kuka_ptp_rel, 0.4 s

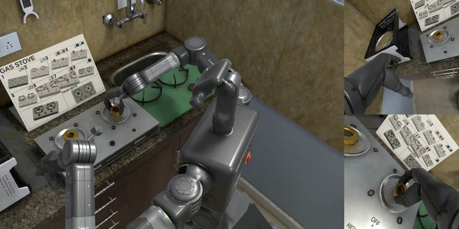R joints 93 42 -98 109 51 -73 80, 521 -152 923, 0 0 -100, 100 -8 0, 40, tips 15 16 124, 24 70 125, 6 72 125, -10 43 56, -22 42 51. L joints 90 75 -54 127 81 -93 48, 395 309 1111, 0 0 -100, -100 0 0, 96, tips 15 12 123, 21 -106 124, 4 -106 125, -13 -107 122, -28 -104 102. Torso joints 280. Base. Camera -129 724 2039, 27 -63 -72, -89 -45 6

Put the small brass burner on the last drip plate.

R: PTP_REL {A1 0.95, A2 0.45, A3 0.70, A4 0.46, A5 1.25, A6 -0.77, A7 -0.74}
R: GRIP(48.4)
R: SET_thumb({thumb_x 0.0, thumb_y -6.6, thumb_z 0.0})
R: SET_index({index_x 0.3, index_y 8.4, index_z 0.1})
R: SET_middle({middle_x 0.0, middle_y 6.9, middle_z 0.2})
R: SET_ring({ring_x 0.3, ring_y -1.1, ring_z 1.1})
R: SET_little({little_x -0.2, little_y -0.5, little_z 1.0})
